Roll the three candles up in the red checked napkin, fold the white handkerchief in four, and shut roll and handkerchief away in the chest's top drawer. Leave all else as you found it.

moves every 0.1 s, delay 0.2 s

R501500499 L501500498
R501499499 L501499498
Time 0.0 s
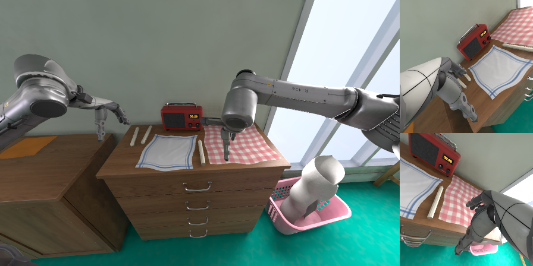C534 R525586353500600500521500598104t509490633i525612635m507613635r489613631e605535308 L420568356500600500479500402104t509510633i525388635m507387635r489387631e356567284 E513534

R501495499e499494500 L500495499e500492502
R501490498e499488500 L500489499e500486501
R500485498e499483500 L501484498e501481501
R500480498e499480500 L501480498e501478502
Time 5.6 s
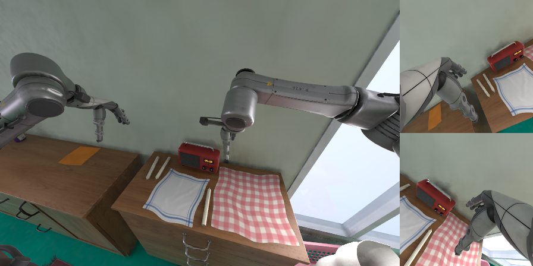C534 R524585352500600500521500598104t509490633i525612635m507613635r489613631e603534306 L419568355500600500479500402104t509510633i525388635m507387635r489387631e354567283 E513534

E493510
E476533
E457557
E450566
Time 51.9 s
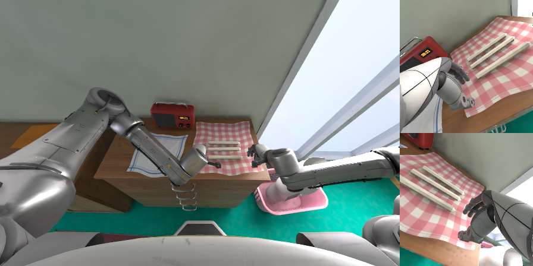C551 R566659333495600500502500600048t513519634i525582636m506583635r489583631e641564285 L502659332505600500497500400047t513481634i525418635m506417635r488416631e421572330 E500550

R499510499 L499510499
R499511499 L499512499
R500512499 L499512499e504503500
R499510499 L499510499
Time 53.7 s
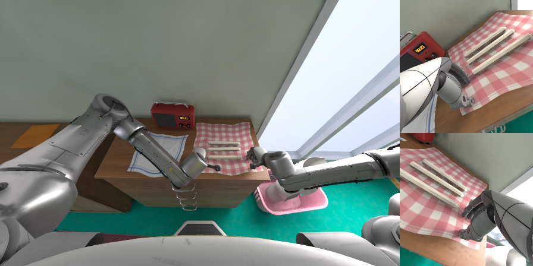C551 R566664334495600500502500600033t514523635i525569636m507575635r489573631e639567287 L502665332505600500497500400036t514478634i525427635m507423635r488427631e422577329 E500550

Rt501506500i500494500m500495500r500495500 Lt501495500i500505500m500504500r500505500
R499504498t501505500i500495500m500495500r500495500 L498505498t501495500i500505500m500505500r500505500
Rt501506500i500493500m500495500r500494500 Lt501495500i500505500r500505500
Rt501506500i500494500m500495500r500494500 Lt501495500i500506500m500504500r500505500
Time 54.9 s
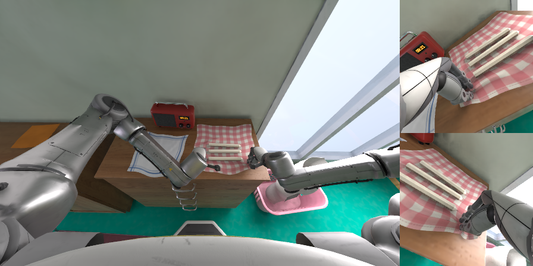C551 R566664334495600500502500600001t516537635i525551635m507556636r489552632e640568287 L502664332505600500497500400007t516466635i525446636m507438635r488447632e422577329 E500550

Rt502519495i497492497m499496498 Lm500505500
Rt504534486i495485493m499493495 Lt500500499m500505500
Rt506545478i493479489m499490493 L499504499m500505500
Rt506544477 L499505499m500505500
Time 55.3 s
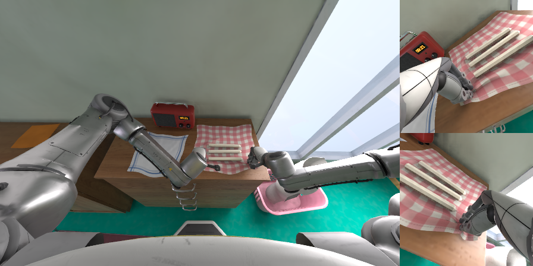C551 R566664334495600500502500600000t516538635i525551635m506554635r489551632e640568287 L502664332505600500497500400001t516464634i525448635m507444635r488448632e422577329 E500550

Rt506543478 Lt502484495i498507497m499503498
Rt506543478 Lt504469488i496515493m499506496
Rt506542478 Lt505459480i494520489m499509494
Rt505537480m496486493 Lt505461480
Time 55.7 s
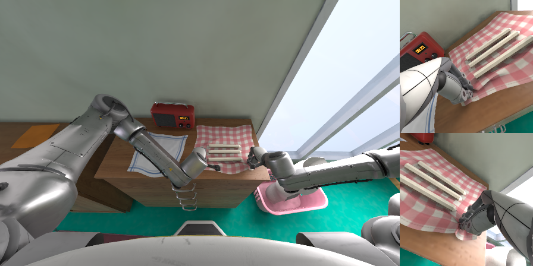C551 R566664334495600500502500600000t518544634i525548634m509556636r489551632e640568287 L502665332505600500497500400000t517461634i524449635m506447634r488448632e422577329 E500550

R501505498t505537480 L498505499t505462480i494521489
Rt505537480 Lt505461480m499511495
Rt505537480 L498505499t504464481
Rt505537479 Lt505464481m498512495
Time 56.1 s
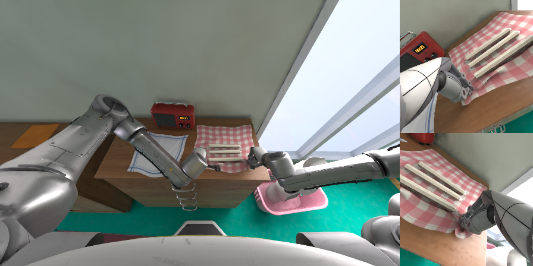C551 R566664334495600501502499600000t518544634i525550634m508556636r489551632e640568287 L502665332505600500497500400000t517457633i524452634m508446634r488448632e422577329 E500550

Rt505537479 L498506500t505464481
Rt505537479 Lt505463480
Rt505537480 Lt505463480
Rt505537480 Lt505463480
Rt505537479 Lt505463480
R501503499t505537479 L498504499t505463480
R501499499t505537479 L498501500t505463480
R501493500t505537480 L498494501t505463480m497512494
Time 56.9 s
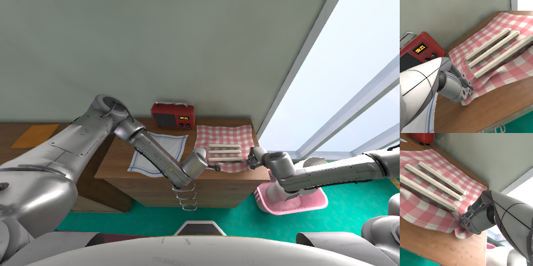C551 R566664334495600501502499600000t518544634i525550634m508556636r489551632e640568287 L502665332505600500497500400000t517457633i525451634m508447635r488448632e422577329 E500550

R501486500t505537480 L498487501t505463480
R499485500t505536480 L498485501t505463480
R498488500t505536480 L499488500t505463480e501486504
R498494500t505536480 L499494499t505463480
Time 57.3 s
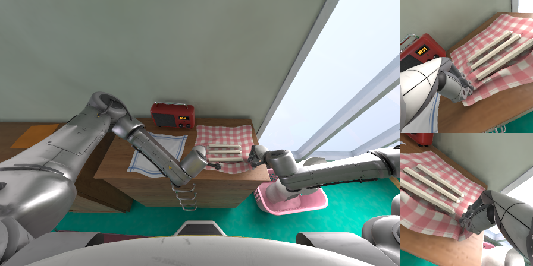C551 R566659334495600500502500600000t518545633i526550635m507556636r489551632e640564285 L502660332505600500497500400000t517457633i525451634m509446635r488448632e420574329 E500550

Rt505536480 Lt505463480
Rt505536480 Lt505463480
Rt505536480 L499501500t505463480
Rt505536480 Lt505463480
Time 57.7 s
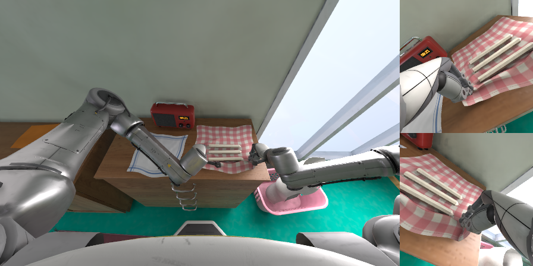C551 R566658334495600500502500600000t518546633i526551635m507556636r489551632e641563285 L502658333505600500497500400000t517457633i525451634m509446635r488448632e421572330 E500550

Rt505536480 Lt505463480
Rt505536480 Lt505463480
Rt505536480 Lt505463480
R499500500t505536480 L499500500t505463480
R499499502t505536480 L499498503t505463480
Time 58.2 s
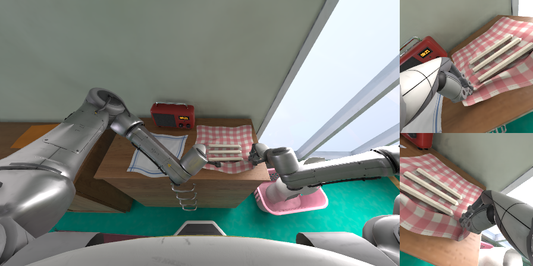C551 R566658334495600500502500600000t518546633i526551635m507556636r489551632e641563285 L502658333505600500497500400000t517457633i525451634m509446635r488448632e421572330 E500550

R500497507t505536480 L499495508t505463480
R500495512t505536480 L499493513t505463480
R499494517t505535480e496489509 L499493519t505463480
R499495520t505535480e495489511 L500493524t505463480
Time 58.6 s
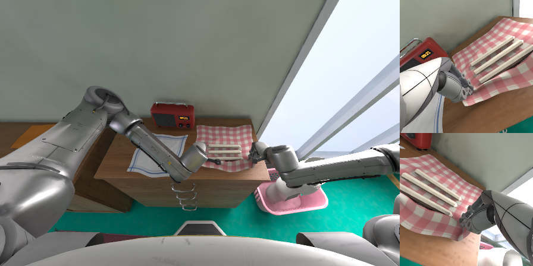C551 R566656338495600500502500600000t518546633i526551635m507556636r489551632e640562286 L502656338505600500497500400000t517457633i525451634m509446635r488448632e420570330 E500550

R500497523t505535480 L500495527t505463480e501485503
R500500524t505535480 L500500526t505463480e501490502
R500504523t505535480 L500504526t505463480e504493502
R500509522t505535480 L500510524t505463480
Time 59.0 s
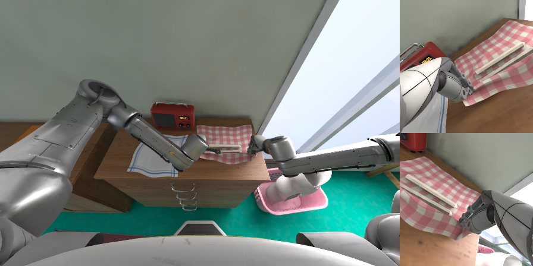C551 R567655347495600500502500600000t518546633i526551635m507556636r489551632e638559291 L502654348505600500497500400000t517457633i525451634m509446635r488448632e419565331 E500550

R500512519t505535480 L500514521t505463480
R500513515t505535480 L499515517t505463480
R499512510t505535480 L499513512t505463480
R499509505t505535480 L499510506t505463480
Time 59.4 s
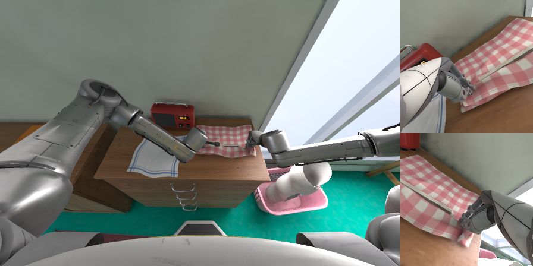C551 R567659356495600500502500600000t518546633i526551635m507556636r489551632e635562294 L502659357505600500497500400000t517457633i525451634m509446635r488448632e420567330 E500550

R499506502t505535480 L499507502t505463480
Rt505535480 Lt505463480
Rt505535480 Lt505463480
Rt505535480 Lt505463480
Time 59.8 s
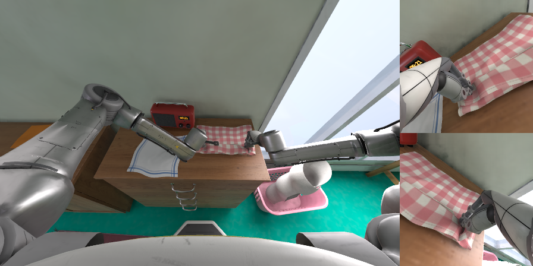C551 R567662358495600500502500600000t518546633i526551635m507556636r489551632e634564295 L502662359505600500497500400000t517457633i525451634m509446635r488448632e420569330 E500550

Rt505535480 Lt505463480
Rt505535480 Lt505463480
Rt505535480 Lt505463480
Rt505535480 Lt505463480
Rt505535480 Lt505463480
Rt505535480 Lt505463480
Rt505535480 Lt505463480
Rt505535480 Lt505463480
Rt504535481 Lt505463481
Rt503528485i494485492m498491494r500504500 L499501499t503469485i496513493m497508495r500497500
Rt499506496i498502499m499506499r499516502 L499501500t500491496i500496500m499493499r500488501
R499500501t496481501i499523501m500522500r500526501 Lt497517500i501475501m500479500r500476502
R499500502t495471502i501529501m501520500r500526500 L499501501t496526502i502473501m500475501r500475501
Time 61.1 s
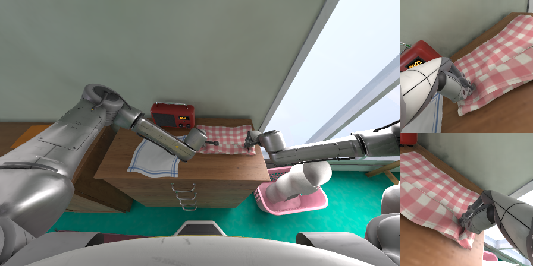C551 R567662358495600500502500600000t518547632i526554635m506557635r489557632e634564295 L502662360505600500497500400000t518455633i525447635m507443635r488444632e420569330 E500550

R499500502i500522500m500516500r500515498 L499501503t496525502i499477499m499481500r501485499
R499501503i499511499m500509500r500507498 L499500503i498480498m499489499r500491498
R499500503 L499499503i499492500m499496500
R500498503t500499500 L499498503t500501500i500499501m500499500
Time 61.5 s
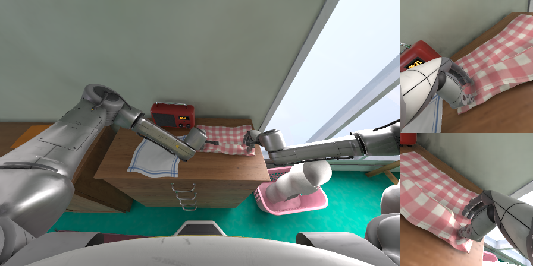C551 R567662359495600500502500600045t513520634i525581635m506580635r488582631e633564296 L502662361505600500497500400046t514480634i525417634m507418635r489419632e420569330 E500550

R500495504 L499495504i501504501e506491503
R499490505 L499491505i500503500m500501500
R499487508 L500487507
R499485512e496484508 L500485511i500501500
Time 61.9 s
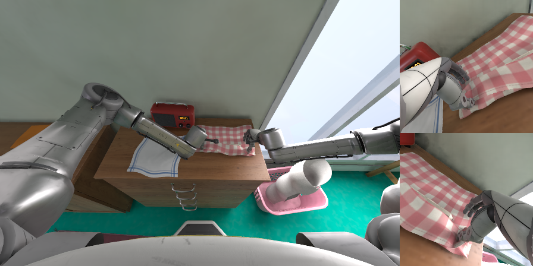C551 R567661361495600500502500600048t513518634i525582635m507583635r489583631e633562297 L502660363505600500497500400048t513481634i525416635m507417635r488416631e421566331 E500550

R499487519 L499488517
R500492526 L499493524
R500496532 L500496529e511491503
R501499536 L501499532
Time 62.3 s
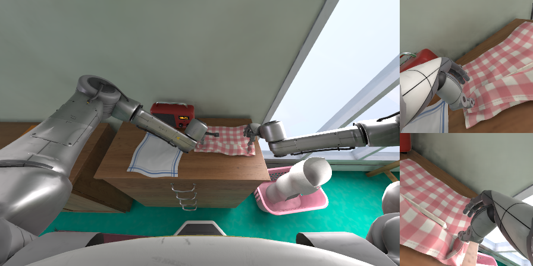C551 R567655368495600500502500600048t513518634i525583635m507583635r489583631e631557300 L503655369505600500497500400048t513481634i525417635m506417635r488416631e421562332 E500550

R501501537 L501501533
R501501537e480501521 L501502533
R500500535e479499521 L501501531
R499500530 L500500527
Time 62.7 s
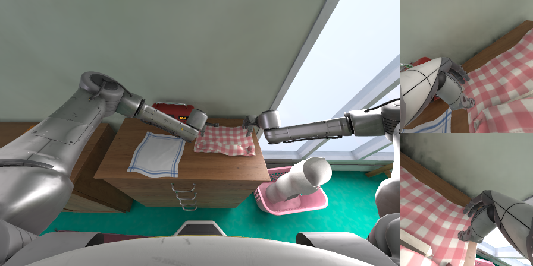C551 R568655384494600500502501600048t513518634i525583635m507583635r489583631e624557307 L503655383505600499497500400048t513481634i525417635m506417635r488416631e425561332 E500550

R500500522 L500500520
R500500514 L499500513e513501501
R499500507 L499500506
R500500502
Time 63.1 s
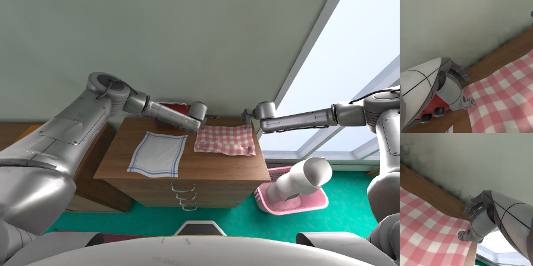C551 R568655396495600500502500600048t513519634i525583635m507583635r489583631e619557312 L504655394505600499497500400048t513481634i525417635m506417635r488416631e429561332 E500550

hold
hold
hold
hold
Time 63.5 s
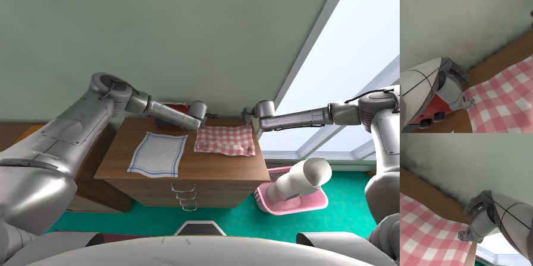C551 R568655397495600500502500600048t513519634i525583635m507583635r489583631e618558312 L504655395505600500497500400048t513481634i525417635m506417635r488416631e429562332 E500550

hold
R499501498
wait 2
R499501498 L499501498
R499503496 L499503497
R500505493 L500506495
R500509490 L500510493
